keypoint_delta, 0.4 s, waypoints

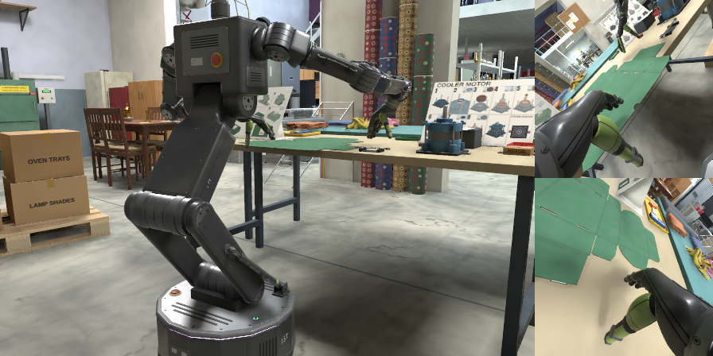R 468 146 1736, 3 100 -5, -49 6 87, 96, tips 15 -12 123, 21 105 124, 4 106 125, -13 107 122, -28 104 102. L -32 157 1700, 22 97 10, -90 24 -36, 96, tips 15 12 123, 21 -106 124, 3 -106 126, -13 -107 122, -28 -104 102. Base. Camera 968, 0 18 98, 100 1 0

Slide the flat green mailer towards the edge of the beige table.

R499500502501499499501499500t500500500i500500500m500500500r500500500l500500500 L500501501t500500500i500500500m500500500 B500500500
